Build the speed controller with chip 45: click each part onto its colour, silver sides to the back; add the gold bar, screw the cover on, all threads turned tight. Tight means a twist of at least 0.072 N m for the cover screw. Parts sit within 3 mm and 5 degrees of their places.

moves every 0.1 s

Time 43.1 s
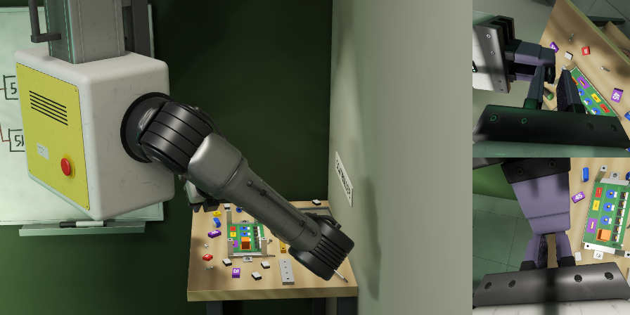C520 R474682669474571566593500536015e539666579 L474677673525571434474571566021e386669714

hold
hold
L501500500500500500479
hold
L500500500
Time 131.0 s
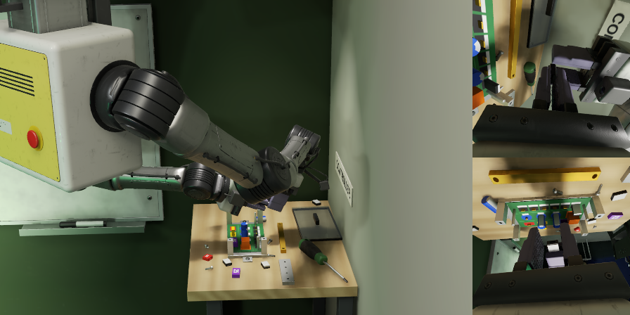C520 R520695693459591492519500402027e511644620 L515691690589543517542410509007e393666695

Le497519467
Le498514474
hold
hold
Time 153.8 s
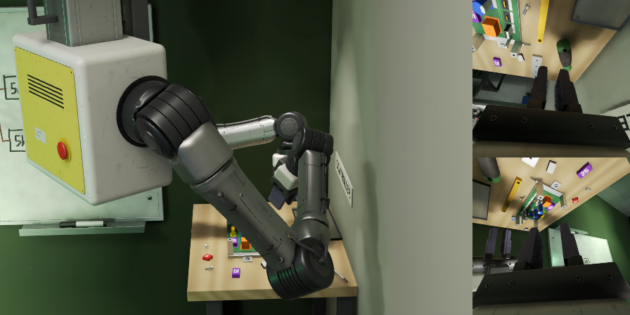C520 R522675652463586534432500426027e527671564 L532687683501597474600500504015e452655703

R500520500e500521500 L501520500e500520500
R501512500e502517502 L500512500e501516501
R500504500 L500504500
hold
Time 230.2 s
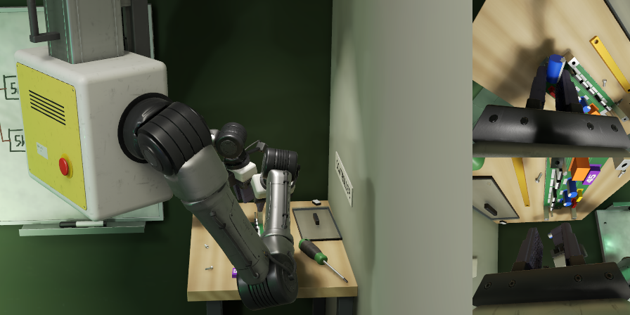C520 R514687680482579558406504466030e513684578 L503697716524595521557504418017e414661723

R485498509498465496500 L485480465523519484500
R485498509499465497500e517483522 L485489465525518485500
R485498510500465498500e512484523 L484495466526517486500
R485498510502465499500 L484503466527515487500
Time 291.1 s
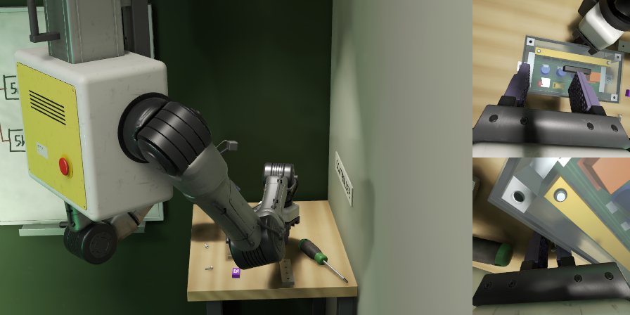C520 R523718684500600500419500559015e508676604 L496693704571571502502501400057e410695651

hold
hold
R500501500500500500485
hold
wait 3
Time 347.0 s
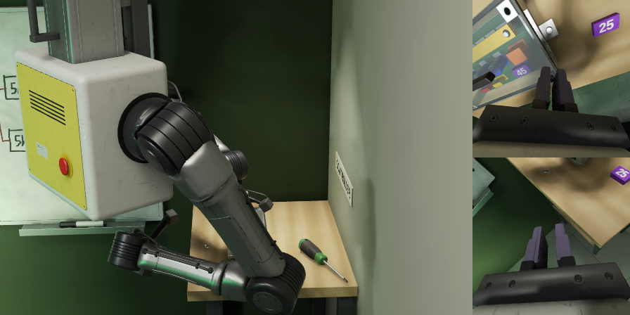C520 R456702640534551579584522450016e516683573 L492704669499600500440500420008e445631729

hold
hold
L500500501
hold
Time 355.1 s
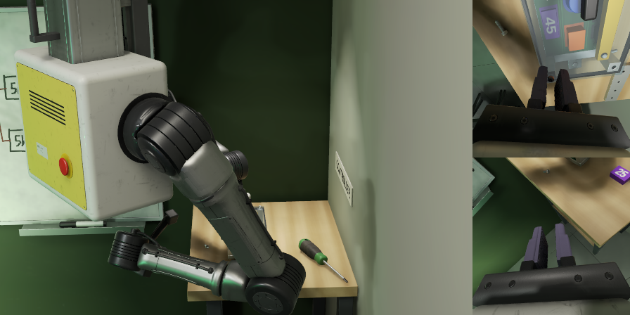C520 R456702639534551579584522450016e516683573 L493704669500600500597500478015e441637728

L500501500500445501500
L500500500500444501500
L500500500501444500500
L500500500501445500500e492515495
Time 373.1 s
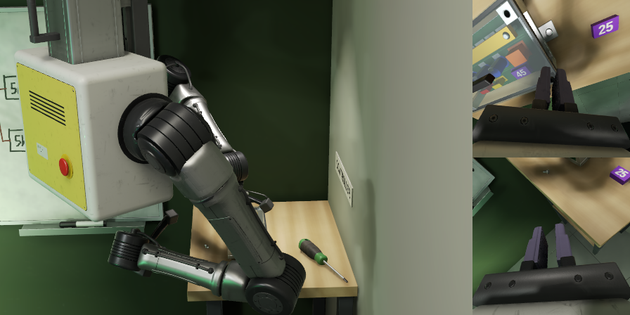C520 R456702640534551579584522450016e516684573 L493704669500600500440500420008e453618727

L500499500500485500507
L500499500500469500500
L500499500500454500500
L500499500500447500500
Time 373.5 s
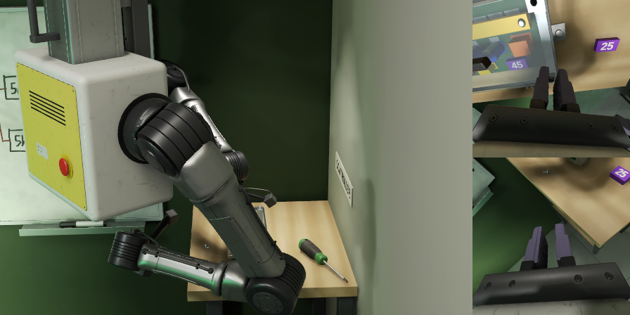C520 R456702640534551579584522450016e516683573 L493704669500600500477500403015e450622728

L499500500500445500500
L499501500500445500500
L500501500500445500500
L500501499500445501500
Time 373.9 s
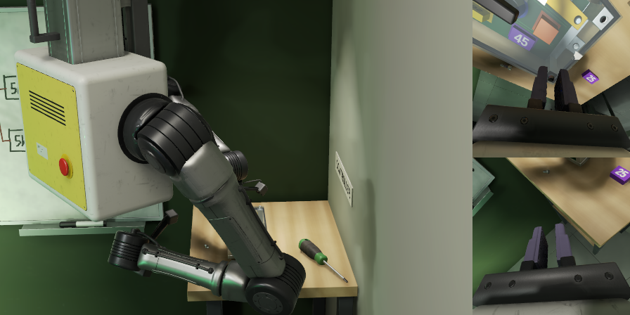C520 R456702640534551579584522450016e516683573 L493704669500600499552500415015e445629729

L500500500500444501500e491515499
L500500500501445500500
L500500500501445500500
L500501499500445500500
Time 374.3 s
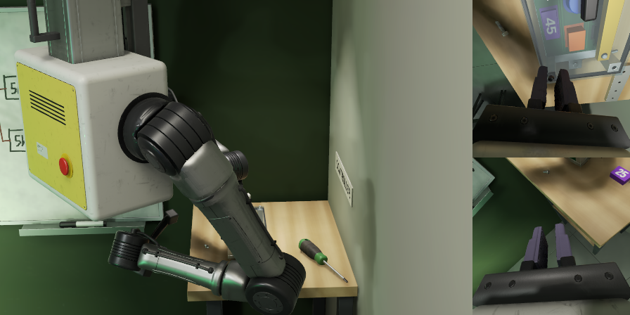C520 R456702640534551579584522450016e516683573 L493704669500600500597500477015e441636728

L500500500500444500500
L500500500500445501500
L500500500500445500500e492515496
L500500500501445500500
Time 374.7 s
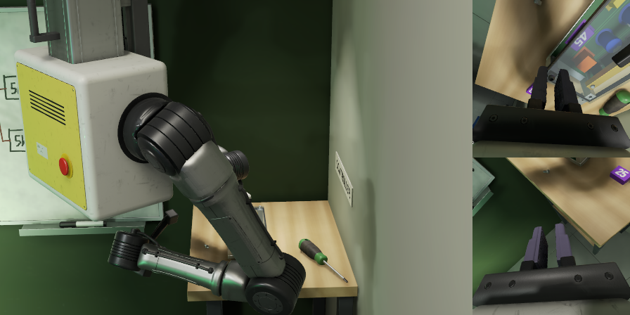C520 R456702640534551579584522450016e516683573 L493704669500600500584500554015e437643727

L500500500501445500500
L500501500500444500500
L500501500500445500500
L500500500500445500500
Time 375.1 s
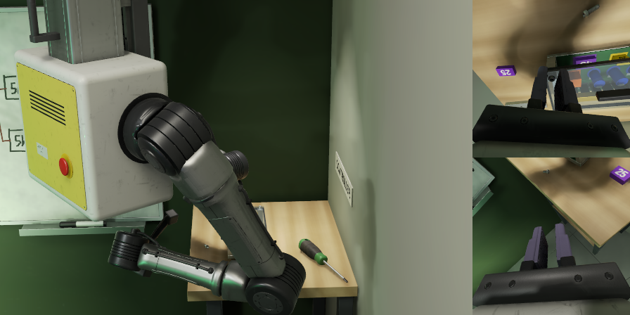C520 R456702640534551579584522450016e516683573 L493704669500600500521500598015e433651724

L500500500500445500500e492516492
L500500500500445500500
L500500500500445500500
L500500499500444500500
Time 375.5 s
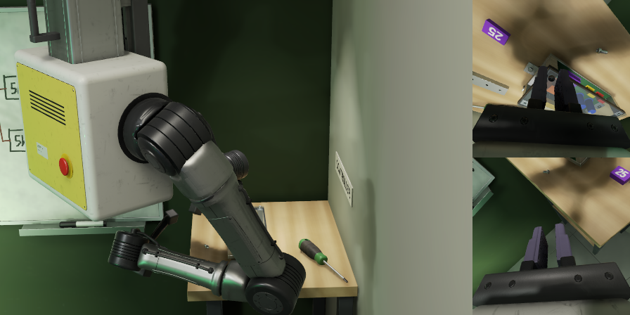C520 R456702640534551579584522450016e516683573 L493704669500600500445500584015e429658720

L500500499500445500500
L500500500500445500500e492517487
L500500500500445501500
L500500500501445501500
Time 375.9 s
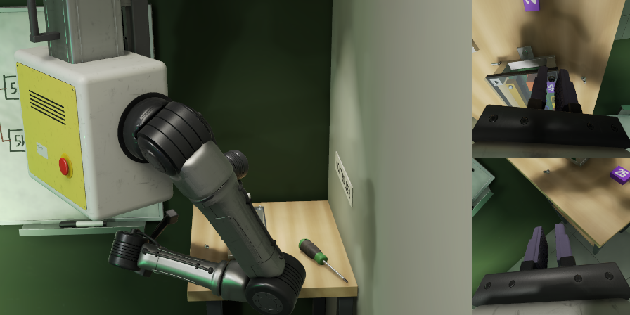C520 R456702640534551579584522450016e516683573 L493704669500600499402500520015e426666715

L500501499501449500485
L499501500500472500500
L500500500500501500500
L500499502500529500500e505487513
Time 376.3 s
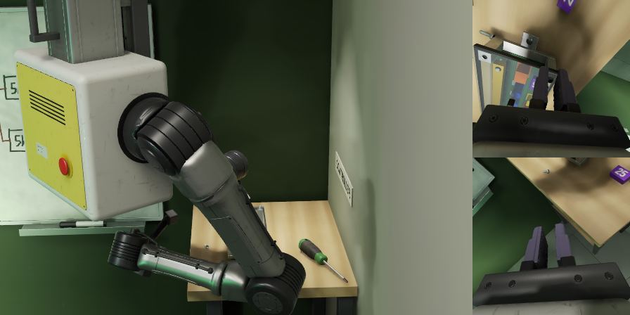C520 R456702639534551579584522450016e516683573 L493704669500600500402500480009e424671710

L500500500500546500500
L500500500500554499500
L500500500500556499500
L501500500500557500500e510477517
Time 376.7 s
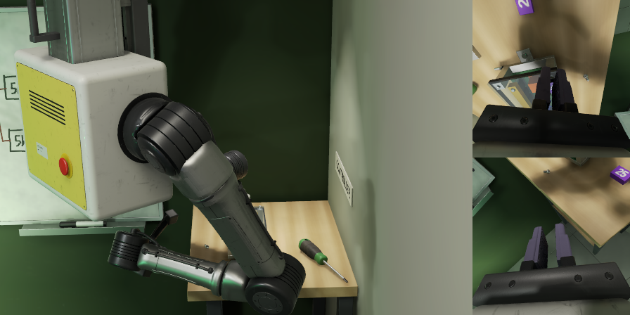C520 R456702640534551579584522450016e516683573 L492704669500600500412500548007e427664717

L501500500500557500500
L501500500500556500500
L501500500500556500500
L501500500500556500500
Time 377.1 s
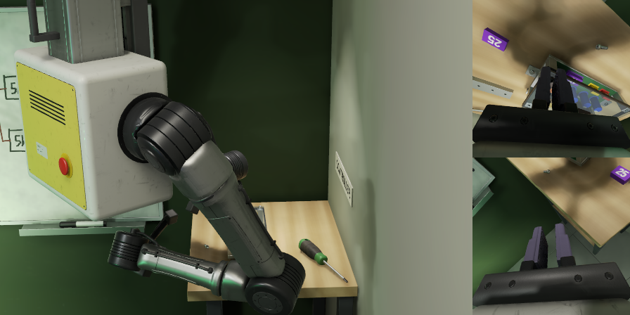C520 R456702640534551579584522450016e516683573 L492704669500600500473500596007e431655722

L501500500499556500500
L502500499499556500500e511479509
L501500499500556500500
L501500499500556499500
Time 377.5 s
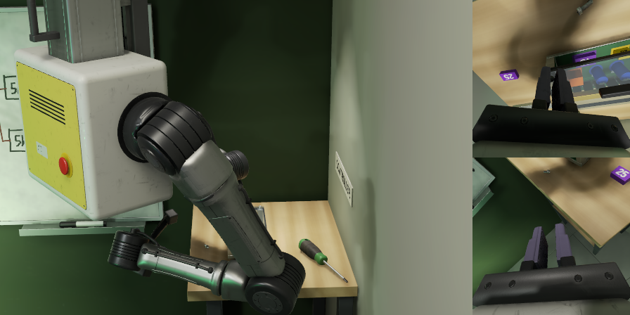C520 R456702640534551579584522450016e516683573 L493704669499600500550500587007e435647726

L501500499499557500500
L500500499499557500500
L500500500500556500500
L500500500500556499500e511480505
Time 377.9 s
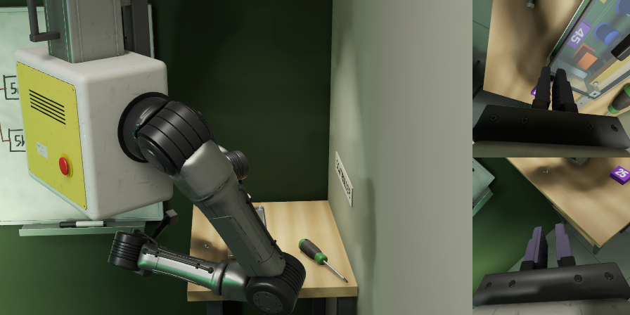C520 R456702640534551579584522450016e516683573 L493704669499600500597501525007e439640728

L500500500500556500500
L500500500500556500500
L500500500500556500500
L500500499499556500500
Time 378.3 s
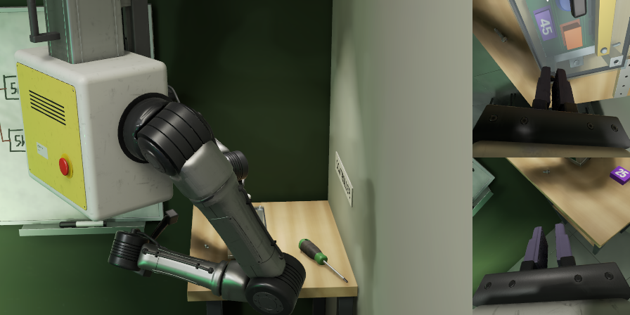C520 R456702640534551579584522450016e516683573 L493704669500600500586500448007e443633729

L500500499499556500500
L501500499499556499500
L501500499500556499500e512479500
L501500499500556500500
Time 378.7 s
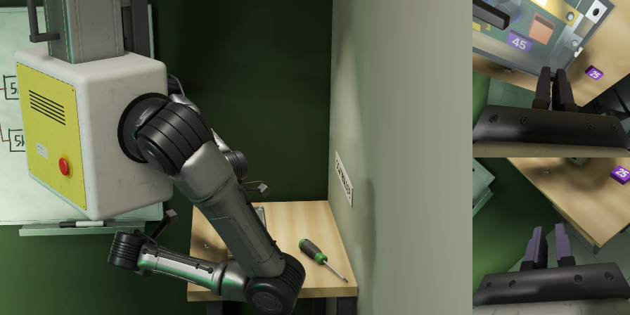C520 R456702640534551579584522450016e516683573 L492704669500600500523500403007e448625729

L501500499500555500500
L501500499499546500500
L500500499499535500500
L500500499500524500500
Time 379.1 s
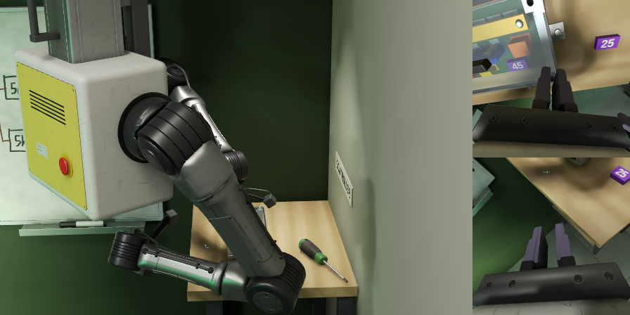C520 R456702640534551579584522450016e516683573 L493704669499600500459499409007e452619728

L500500499500516500500
L500500499500512500500
L500500499500510500500
L500500499500506500500
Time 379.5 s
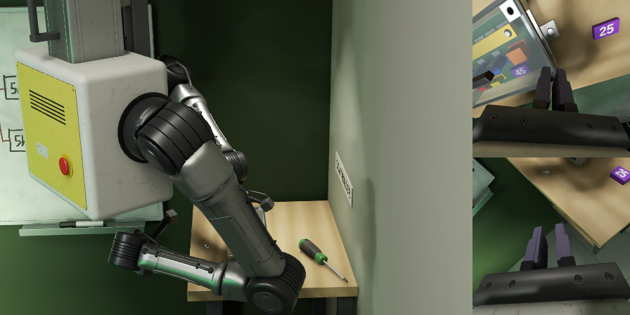C520 R456702640534551579584522450016e516683573 L493704669499600500442500418007e453618727

hold
hold
L500500499499501500510
L500500499499501500509
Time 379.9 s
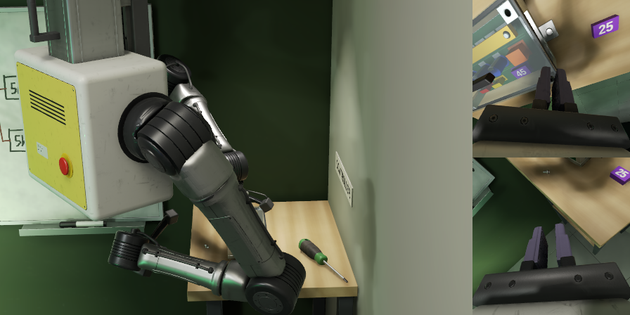C520 R456702640534551579584522450016e516683573 L493704669500600500440500420007e453618727

hold
L500500500500500500500
hold
L500500500
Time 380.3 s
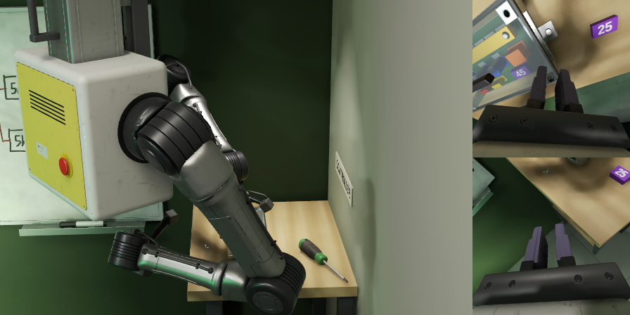C520 R456702639534551579584522450016e516683573 L493704669500600500440500420016e453618727

hold
hold
hold
Le495507502
Le486521504
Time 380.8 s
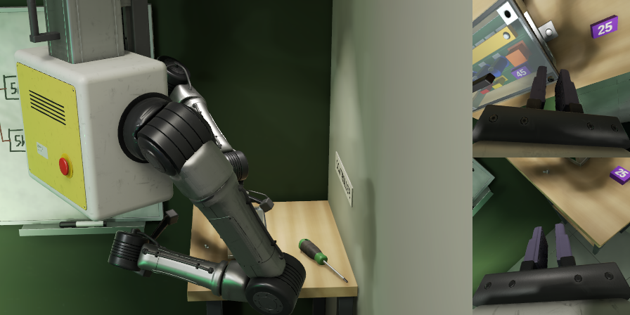C520 R456702640534551579584522450016e516683573 L493704669500600500440500420016e452619728

Le479532504
Le478535502
Le478537499
Le479536497
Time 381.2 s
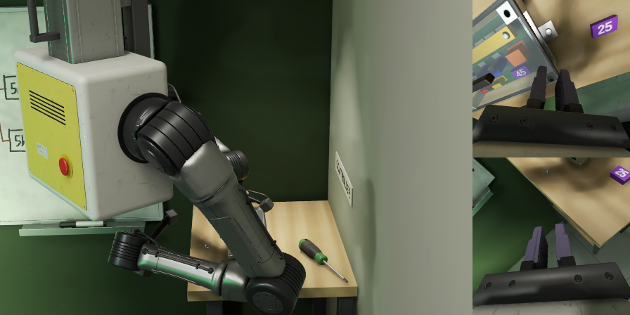C520 R456702640534551579584522450016e516683573 L493704669499600500440499420016e444632729

Le480535494
Le481534492
Le481534490
Le483533488
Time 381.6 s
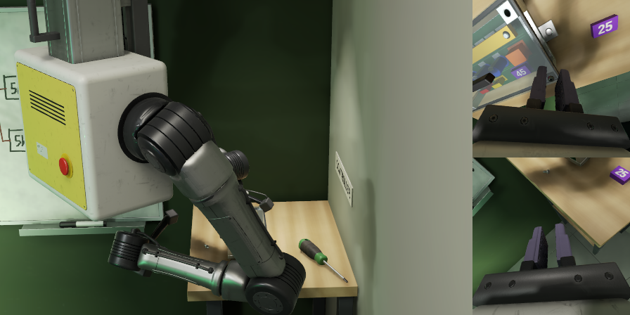C520 R456702640534551579584522450016e516683573 L493704669499600500440499420016e435647726

Le488523490
hold
hold
hold
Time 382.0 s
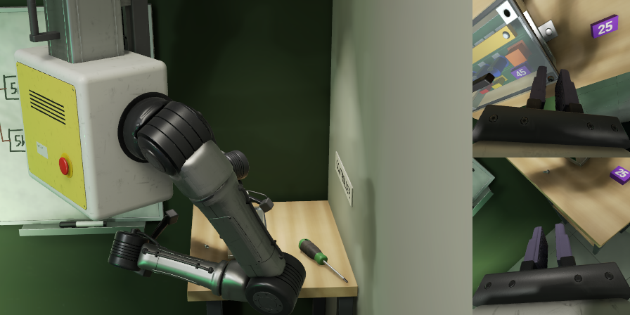C520 R456702640534551579584522450016e516683573 L493704669500600500440499420016e432652723

hold
L500497500
L500493500
L499485501500498500500
L498480502500494500500
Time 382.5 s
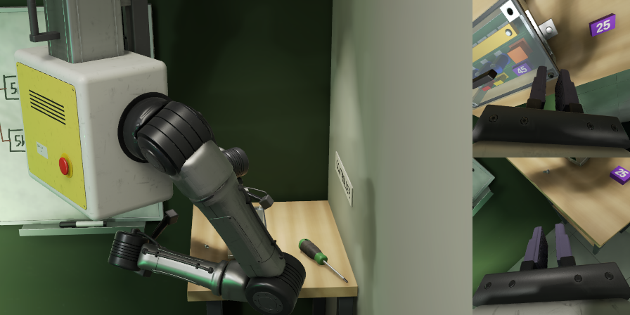C520 R456702640534551579584522450016e516683573 L493701669500600500441500419016e433651724

L497480504500486500500
L495484506500477500504
L493489507500470500500
L491493508500467500500
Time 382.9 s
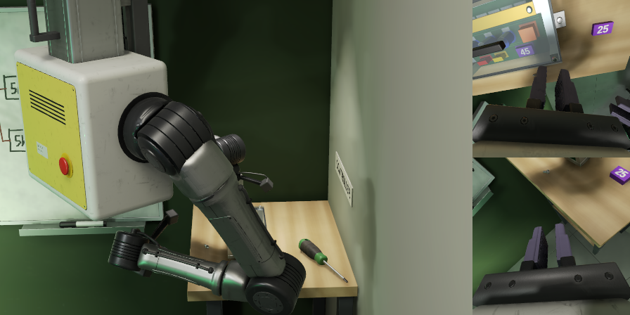C520 R456702640534551579584522450016e516683573 L491694671500600500467500405016e430650726

L491496509500465500500
L491497509500465500500
L492498509500465501500
L492500509500465501500e485511497
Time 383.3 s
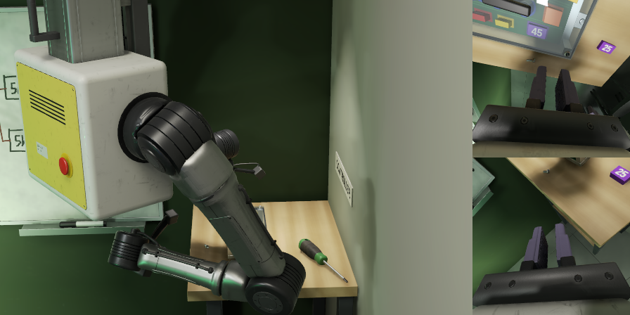C520 R456702640534551579584522450016e516683573 L487692675500600499517500401020e424653726

L492502509500465500500
L491504508500465500500
L491505508500465500500
L492507509500465500500
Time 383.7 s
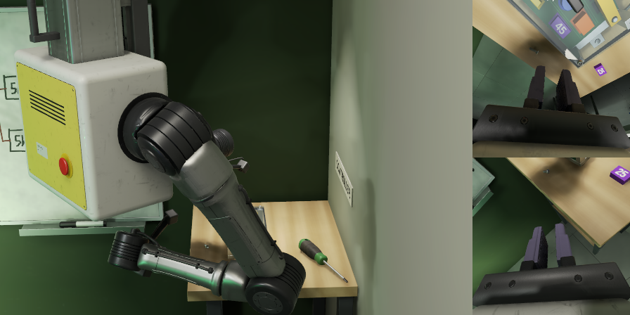C520 R456702640534551579584522450016e516683573 L484694678500600499562499422020e417657725

L492508509501465500500
L491510509500465501500
L491511509500465501500
L491513509500465500500
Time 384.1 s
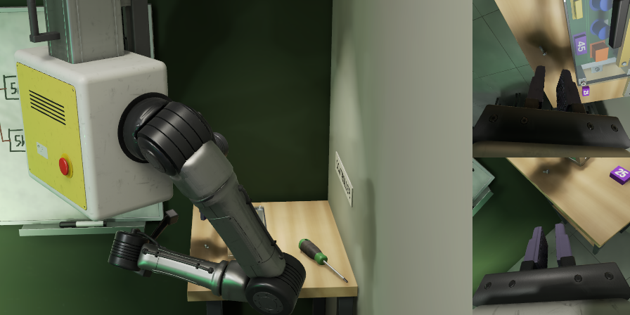C520 R456702640534551579584522450016e516683573 L480698682500600499593500462020e410661723

L492515508500465500500
L492517508500465500500
L492517508500466500500
L492516508500468500500e484513488
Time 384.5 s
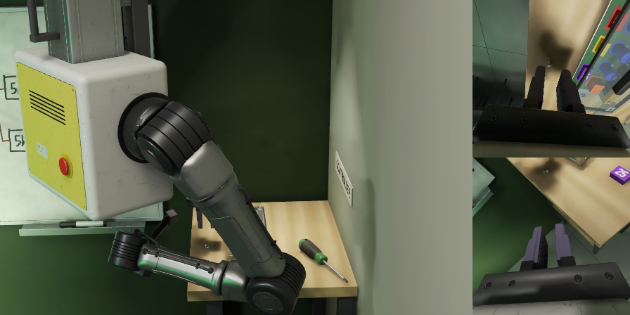C520 R456702640534551579584522450016e516683573 L477704686500600499599500511020e403666720

L494513506500475500500
L496510504500484500500
L499505502501492500500
hold
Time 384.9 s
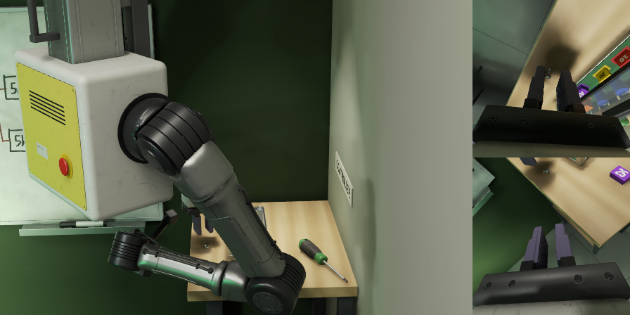C520 R456702640534551579584522450016e516683573 L475709688500600499593500537020e399669717

L500500500500500500500
hold
hold
L500503500
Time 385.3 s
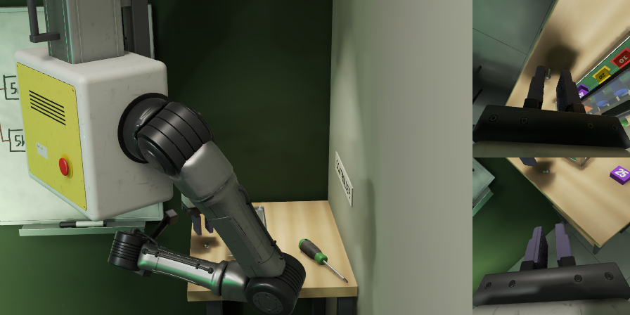C520 R456702640534551579584522450016e516683573 L475709688500600499593500537020e399669717

L500507500500501500500
L500513500500502500500
L500517500501502501500
L500517500501502501500
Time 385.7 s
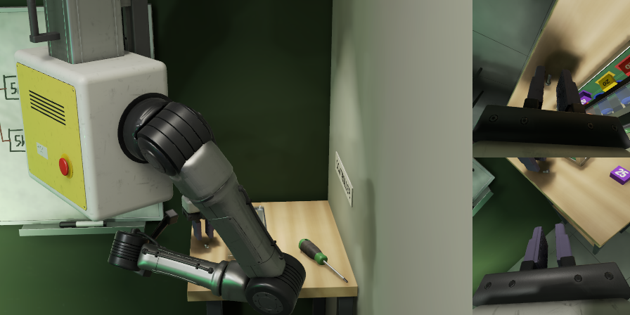C520 R456702640534551579584522450016e516683573 L475713688500600500594500535020e398670716

L500514499500501500500
L500509500
L500505500
hold
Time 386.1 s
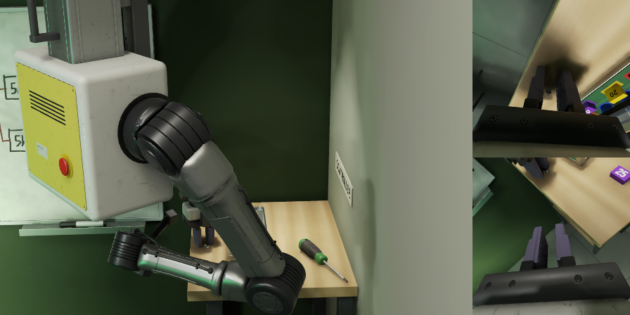C520 R456702640534551579584522450016e516683573 L475718688500600500594500534020e398671715

hold
L500500500500500500480
hold
hold
hold
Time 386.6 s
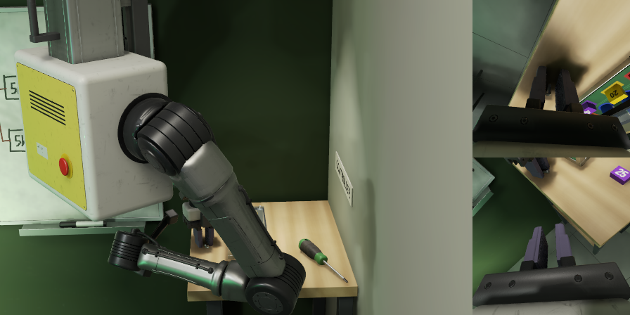C520 R456702640534551579584522450016e516683573 L475718688500600500594500534012e398671715

hold
hold
hold
hold
R503497505499500503506 L500498500
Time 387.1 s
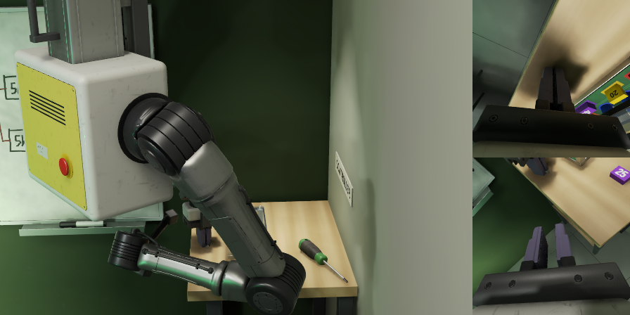C520 R456702640534551579584522450016e516683573 L475718688500600500594500534002e398671715

R507493511499501508500 L500494500
R514486521498501515500 L500487500499500499500
R519481529497501521500 L500481498498500498500
R522477534496502524500 L500477494494501492500
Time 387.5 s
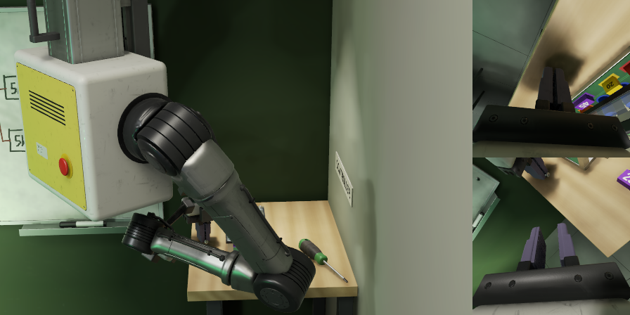C520 R461697647524558577578536449022e522680574 L475713687501600498594499534002e398669716

R523477536495503525500 L499475490488502486500
R521477535495503525500 L497476485482503480500
R519478532495503523500 L496476482479503475500
R515483523495503518500 L497477480478503473500
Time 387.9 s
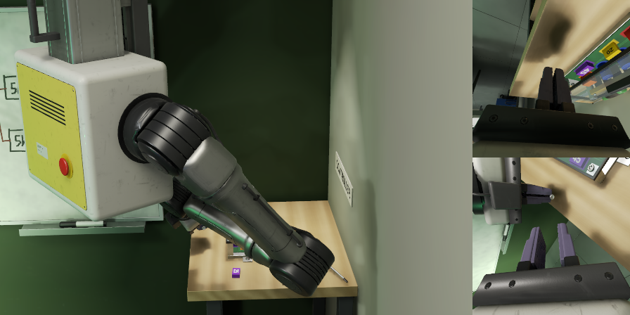C520 R470688661505568573559557443022e530673577 L474703682526593476593483533002e385666718

R510489515496502512500 L497478481479502475500
R504495507 L497482486483502480500
L498488491489501486500
L499494496494500493500
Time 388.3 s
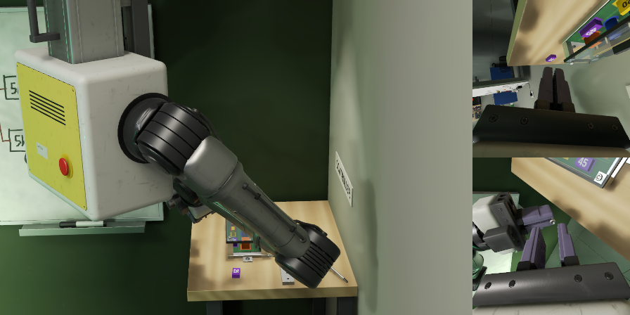C520 R473685665499571571551561440022e532671579 L473695676549574454586466537002e371661718

hold
hold
hold
R500504504
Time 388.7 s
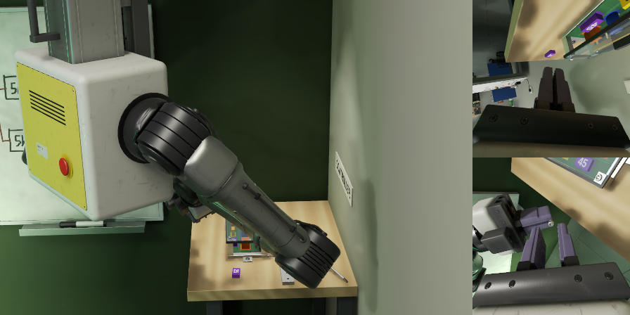C520 R473685665499571571552561440022e532671579 L473695676551572452586465538002e370661718

R500508507
R499511511
R499512512500499500500
R499509510
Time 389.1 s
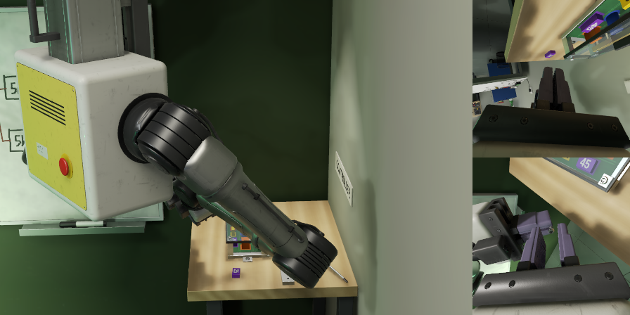C520 R473689669498571570552561440022e531672580 L473695676550572452586465538002e370661718

R500506506
hold
hold
hold
R500500500500500500479
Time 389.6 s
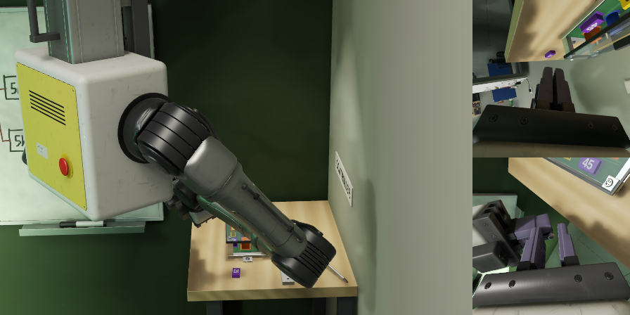C520 R473690671498571570552561440022e530672581 L473695676550572452586465538002e370661718

hold
hold
hold
hold
hold
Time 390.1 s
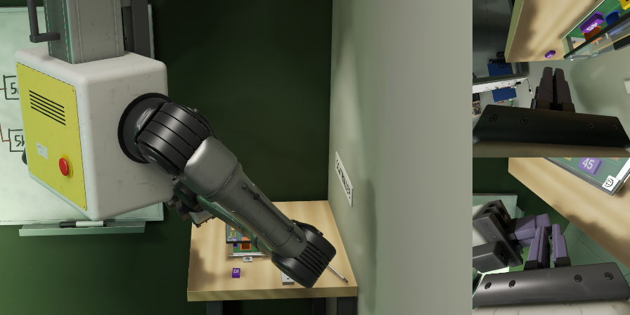C520 R473690671498571571552561440008e530672581 L473695675550572452586465538002e370661718

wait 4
L500500500500500500513
hold
hold
hold
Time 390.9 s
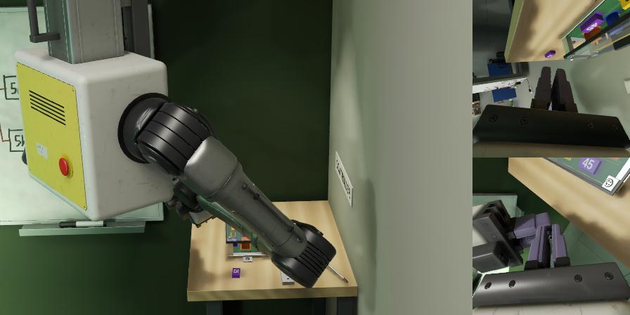C520 R473690671498571570552561440008e530672581 L473695675551572452586465538011e370661718

hold
hold
R500499499 L499499501
R501496496 L497496502
R505494494497500499500 L495492504
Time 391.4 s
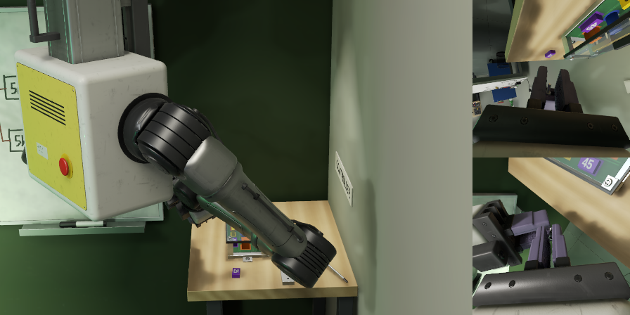C520 R473690670498571571552561440008e531672581 L472694676550572452586465538015e370660718

R513494493493498498500 L492489507
R527498496486496497500 L492488508
R543504500477493495500 L493490507500501500500
R554508503470492493500 L496494504
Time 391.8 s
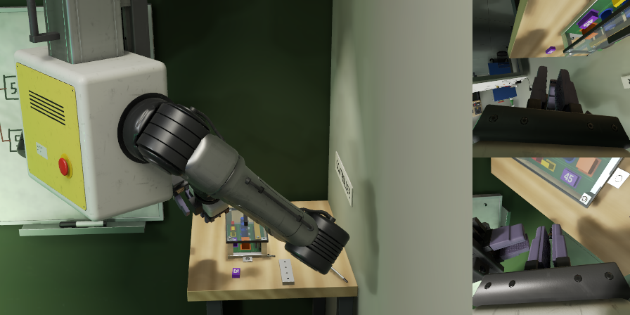C520 R483689668498583555558546433008e539663583 L469690679550572452586465538015e367655721

R558508504468490493500 L499497502
R556508504469490495500
R552508503471491497500
R540510502477493498500 L500500500
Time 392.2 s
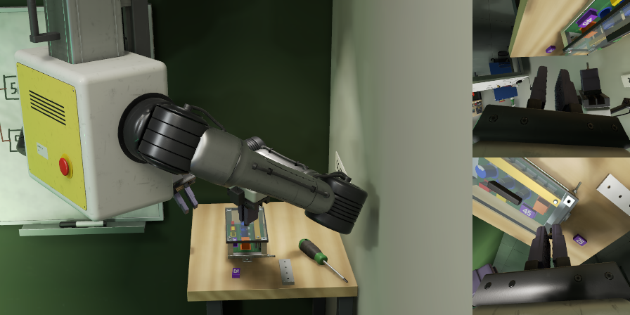C520 R507693669499599514569511429008e547647591 L469689679550572452586465537015e366654721

R525514501485495499500
R511515500492497499500
R504512499
R500507500
